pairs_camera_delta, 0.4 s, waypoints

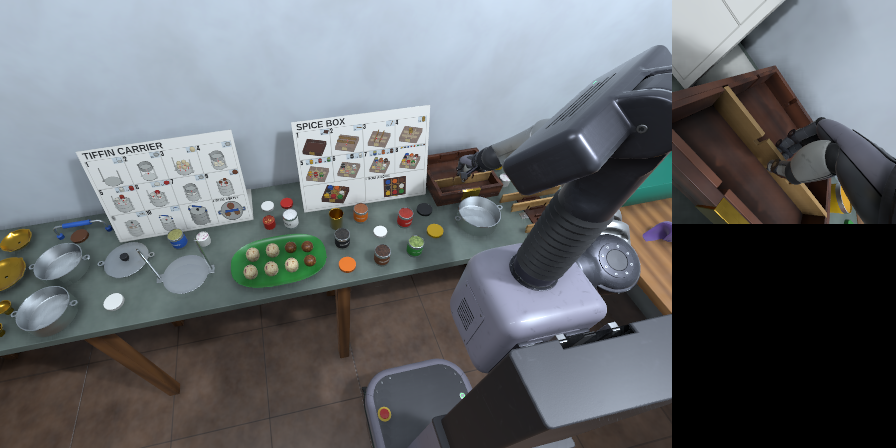R 432 -158 1230, 7 60 79, -24 -76 60, 2, tips 13 32 105, 20 46 105, 5 46 106, -9 36 47. Base. Camera 916, -2 -62 -78

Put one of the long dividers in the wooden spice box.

position x=+0 y=+0 z=-1 rotation rx=+0.0 ry=-0.1 rz=+0.0 grip=+8 thumb thumb_x=+0 thumb_y=-5 thumb_z=+0 index index_x=+0 index_y=+5 index_z=+0 middle middle_x=+0 middle_y=+5 middle_z=+0 ring ring_x=+0 ring_y=+0 ring_z=+0 | base forward=+0 left=+0 turn_left=+0.0
